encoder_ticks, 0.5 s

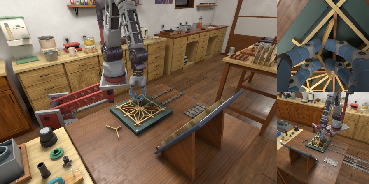R joints 66 19 137 -7 25 -45, 434 -340 860, -5 -2 -100, 97 -25 -4, 1, tips 19 -8 146, 18 9 146, -18 9 146, -18 -8 146. Torso joints 368. Base. Camera 356 -1079 1335, 10 86 -50, 99 -13 -2
2800,2260,3604,1967,2330,1531,1,19,-8,146,18,9,146,-18,9,146,-18,-8,146,368,0,0,2048

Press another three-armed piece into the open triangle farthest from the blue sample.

2795,2265,3604,1971,2327,1519,0,19,5,140,18,-10,137,-18,-9,137,-18,10,137,368,0,0,2048
